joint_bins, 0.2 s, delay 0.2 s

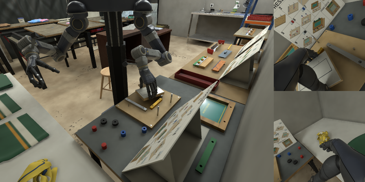R joints 88 47 -64 104 82 -68 30, 481 -301 221, 20 74 -64, 97 -26 0, 96, tips 15 -12 123, 21 106 124, 4 106 125, -13 107 122, -28 104 102. L joints 58 34 -89 115 2 -96 62, 443 185 65, 0 0 -100, -92 -40 1, 96, tips 15 8 124, 21 -103 125, 4 -102 126, -13 -102 122, -27 -98 106. Torso joints 619. Base. Camera 1129 81 561, -82 6 -58, 8 100 -1

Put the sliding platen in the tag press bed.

128 127 128 128 128 128 127 255 128 128 128 128 128 128 128 128 128 128 128 128 128 128 128 95 133 148 110 126 110 157 216 128 128 128 128 128 128 128 128 128 128 128 128 128 128 128 129 128 128 128
